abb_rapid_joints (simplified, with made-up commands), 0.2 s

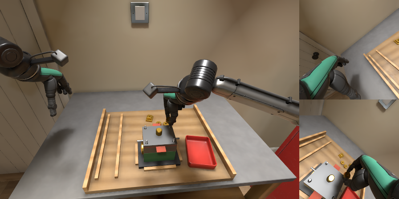R joints 81 48 -69 118 52 -83 59, 511 -110 153, 0 0 -100, 99 11 0, 9, tips 15 30 124, 16 62 125, 7 45 63, -10 42 56, -22 42 51. L joints 57 41 -25 107 43 -98 30, 562 240 206, 0 0 -100, -100 0 0, 96, tips 15 12 123, 21 -106 124, 4 -106 125, -13 -107 122, -28 -104 102. Torso joints 235. Base. Camera 152 -8 484, 82 -8 -57, -9 -100 1
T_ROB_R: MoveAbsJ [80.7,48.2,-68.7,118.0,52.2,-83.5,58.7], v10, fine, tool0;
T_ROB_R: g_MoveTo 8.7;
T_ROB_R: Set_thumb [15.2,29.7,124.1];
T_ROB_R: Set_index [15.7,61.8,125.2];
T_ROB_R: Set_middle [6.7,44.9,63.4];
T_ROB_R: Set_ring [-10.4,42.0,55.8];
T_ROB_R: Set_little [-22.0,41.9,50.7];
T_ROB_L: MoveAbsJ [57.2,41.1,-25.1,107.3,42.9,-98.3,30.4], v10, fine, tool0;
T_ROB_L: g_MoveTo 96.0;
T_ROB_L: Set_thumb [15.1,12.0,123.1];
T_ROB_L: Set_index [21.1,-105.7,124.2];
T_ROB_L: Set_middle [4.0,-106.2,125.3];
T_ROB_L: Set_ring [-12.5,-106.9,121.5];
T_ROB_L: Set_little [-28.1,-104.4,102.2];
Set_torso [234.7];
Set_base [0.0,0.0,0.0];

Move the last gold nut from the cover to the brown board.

T_ROB_R: MoveAbsJ [82.1,41.9,-69.5,111.8,50.6,-84.9,59.6], v150, fine, tool0;
T_ROB_R: g_MoveTo 0.0;
T_ROB_R: Set_thumb [16.1,40.8,121.2];
T_ROB_R: Set_index [17.5,50.1,121.4];
T_ROB_R: Set_middle [6.7,45.0,63.2];
T_ROB_R: Set_ring [-10.7,42.3,55.6];
T_ROB_R: Set_little [-21.6,41.9,50.5];
T_ROB_L: MoveAbsJ [57.2,41.1,-25.1,107.2,42.9,-98.2,30.3], v10, fine, tool0;
Set_base [0.2,-0.1,0.0];
